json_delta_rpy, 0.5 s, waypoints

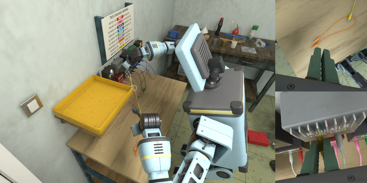R 715 -118 295, 62 1 -78, 3 -100 0, 10. L 351 299 276, 34 -28 -90, -64 -77 0, 4. Base. Camera 143 738 981, 34 -67 -66, -89 -46 1

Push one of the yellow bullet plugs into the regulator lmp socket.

{"right": {"position": {"x": 3.0, "y": -0.2, "z": -0.1}, "rotation": {"roll": -0.1, "pitch": -0.4, "yaw": 0.0}, "grip": 0.00}, "left": {"position": {"x": 0.8, "y": 0.2, "z": -0.3}, "grip": 0.06}, "base": {"forward": -0.2, "left": 0.0, "turn_left": 0.0}}
